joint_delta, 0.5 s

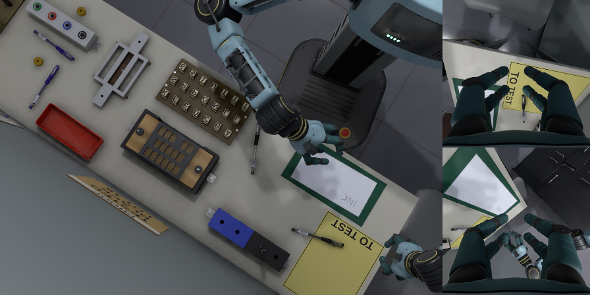R joints 27 52 -38 125 89 -67 -85, 377 -53 165, 0 74 -67, -71 47 52, 24, tips 19 -20 131, 19 20 131, -19 20 131, -19 -20 131. L joints 65 35 -68 76 68 -92 -142, 553 215 84, 0 0 -100, 100 3 0, 23, tips 19 20 131, 19 -19 131, -19 -20 131, -19 19 131. Torso joints 712. Base. Camera 579 -251 1186, -10 -5 -99, -39 92 -1

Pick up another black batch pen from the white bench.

R502497498501496499504500i500500500m500500500r500500500 L499503501501501501498501i500500500m500500500r500500500 B532374527
